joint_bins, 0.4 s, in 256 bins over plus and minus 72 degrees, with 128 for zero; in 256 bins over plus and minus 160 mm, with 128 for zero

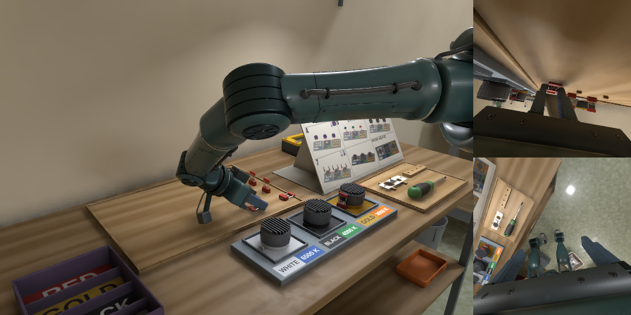R joints 118 36 -93 105 -65 97 -109, 399 -119 312, 0 0 -100, 0 -100 0, 110. L joints 93 104 -132 78 -18 62 -119, 289 529 26, 48 -64 -60, 80 60 0, 21. Torso joints 397. Base. Camera -494 521 447, 93 7 -37, 8 -100 1

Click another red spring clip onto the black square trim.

128 128 128 128 128 128 128 255 111 134 155 142 105 121 150 36 129 128 128 128
